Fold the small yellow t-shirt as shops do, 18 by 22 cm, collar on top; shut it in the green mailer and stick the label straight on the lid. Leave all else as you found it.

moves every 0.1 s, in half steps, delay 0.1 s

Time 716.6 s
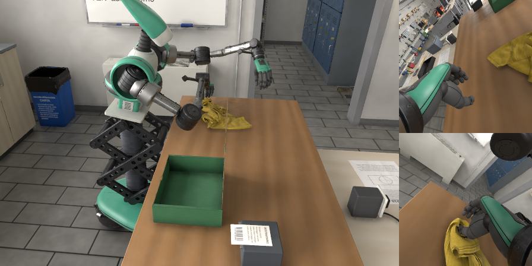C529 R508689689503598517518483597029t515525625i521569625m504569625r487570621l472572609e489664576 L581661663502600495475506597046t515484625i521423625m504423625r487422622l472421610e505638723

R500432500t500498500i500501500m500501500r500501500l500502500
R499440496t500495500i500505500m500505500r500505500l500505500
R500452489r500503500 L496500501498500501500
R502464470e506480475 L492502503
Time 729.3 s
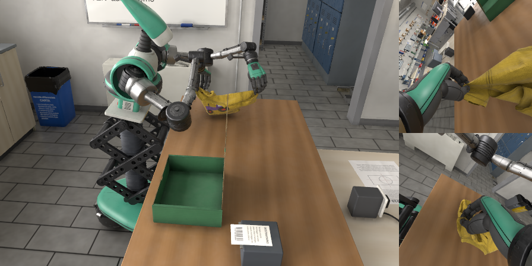C529 R500653636496600500529501596000t518543623i521557626m505556626r487549622l472551610e481646541 L570654628518598498485504599000t516454622i520442626m504445624r487449622l472447610e509636712

R493478505501496502500 L515476512499498496500
R497484503 L512482509
R498490501 L506492506501500497500
R498496501
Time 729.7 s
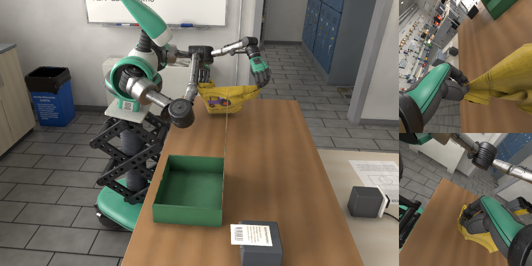C529 R498648638495600500526501596000t518543623i521557626m505556626r487549622l472551610e483643543 L574649631520598498483505598000t516454622i520442626m504445624r487449622l472447610e509634711

hold
hold
hold
hold
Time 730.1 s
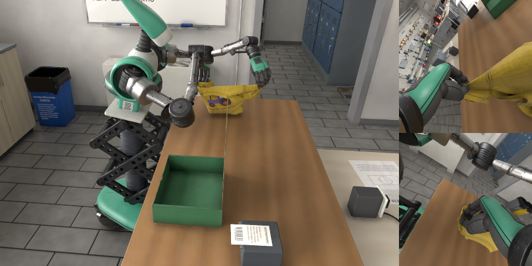C529 R498647638494600500526501596000t518543623i521557626m505556626r487549622l472551610e484643543 L574648631521598498484505599000t516454622i520442626m504445624r487449622l472447610e509633711

hold
hold
hold
hold
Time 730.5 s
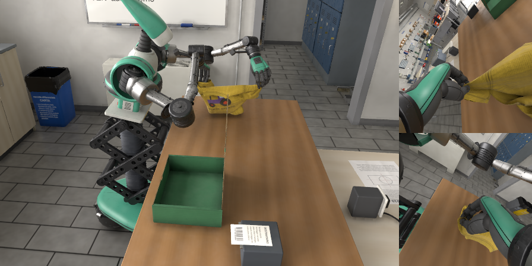C529 R498647638494600500526501596000t518543623i521557626m505556626r487549622l472551610e484643543 L574648631521598498484505599000t516454622i520442626m504445624r487449622l472447610e509633711

hold
hold
hold
hold
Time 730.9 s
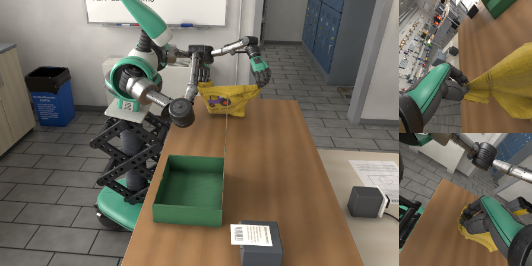C529 R498647638494600500526501596000t518543623i521557626m505556626r487549622l472551610e484643543 L574648631521598498484505599000t516454622i520442626m504445624r487449622l472447610e509633711

hold
hold
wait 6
R501492502 L499490503499500498500
R502482506 L499482504e498488507
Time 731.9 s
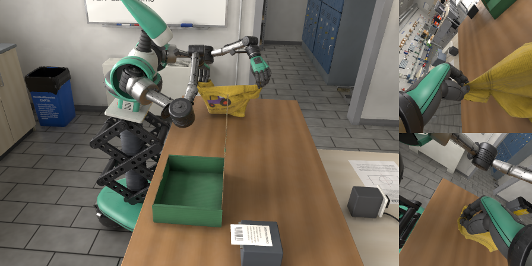C529 R498647638494600500526501596000t518543623i521557626m505556626r487549622l472551610e484643543 L574648631521598498484505599000t516454622i520442626m504445624r487449622l472447610e509633711

R503472509501498502500 L501472508499500496500
R502464512 L502464512498500494500
R503456514 L503456514500500494500
R505450515 L503450516499500492500
